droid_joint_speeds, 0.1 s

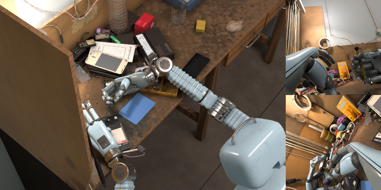R joints 88 37 -10 54 109 -69 46, 785 -2 855, -49 86 15, 80 51 -31, 4, tips 18 76 127, 24 94 124, 7 100 128, -11 108 123, -28 111 106. L joints 63 50 -22 109 0 -35 81, 791 80 822, 59 -55 -59, -73 -6 -68, 108, tips 15 -30 126, 25 -155 128, 6 -155 127, -9 -63 72, -21 -61 62. Torso joints 70. Camera 79 683 2145, 39 -47 -79, -77 -64 0

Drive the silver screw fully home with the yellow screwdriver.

[-0.62, 0.32, -0.17, 1.49, -0.72, 1.12, 1.28, 1.00, 0.000, 0.000, 0.000, 0.000, 0.000, 0.000, 0.000, 0.000, 0.000, 0.000, 0.000, 0.000, 0.000, 0.000, 0.000, 0.00, 0.00, 0.00, 0.01, 0.00, -0.01, 0.00, 0.00, 0.000, 0.000, 0.000, 0.000, 0.000, 0.000, 0.000, 0.000, 0.000, 0.000, 0.000, 0.000, 0.000, 0.000, 0.000, 0.000]
